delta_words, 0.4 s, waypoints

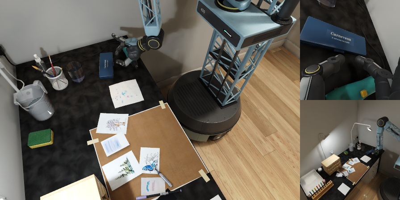R -182 787 870, -75 63 21, -12 -44 89, 24, tips 0 -25 176, 30 122 159, 0 23 178, -30 122 159. Camera 835, 0 81 58, 100 0 0

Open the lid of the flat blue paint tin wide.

R left 6 down 18 near 1 tipaway 0 close 1t500500500i500503497m500500500r500503497
